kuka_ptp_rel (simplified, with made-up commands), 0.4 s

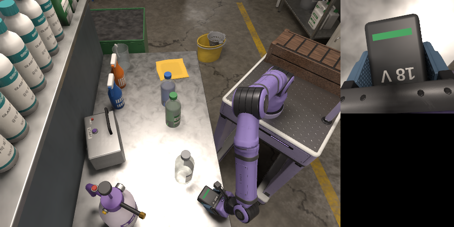R joints 0 58 28 96 -71 73 -26, 850 11 32, 5 -67 -74, -100 -9 1, 75. Camera 1205 75 1089, -45 -40 -80, -67 75 0

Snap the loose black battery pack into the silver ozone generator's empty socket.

PTP_REL {A1 2.79, A2 -4.97, A3 1.89, A4 -0.91, A5 0.31, A6 1.22, A7 -8.21}
GRIP(64.6)
